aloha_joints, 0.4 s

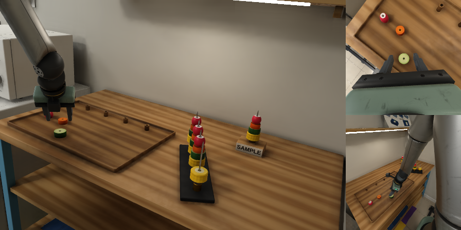R joints 25 16 2 139 68 29 53, 424 -61 76, 37 33 -87, 66 -75 0, 55. Torso joints 534. Base. Camera -179 -795 454, 82 44 -36, 49 -86 8
[0.445, 0.280, 0.028, 2.420, 1.180, 0.501, 0.924, 0.50, 0.534, 0.000, 0.000, 0.000]

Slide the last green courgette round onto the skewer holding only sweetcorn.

[0.454, 0.307, 0.041, 2.425, 1.236, 0.486, 0.863, 0.50, 0.534, 0.000, 0.000, 0.000]
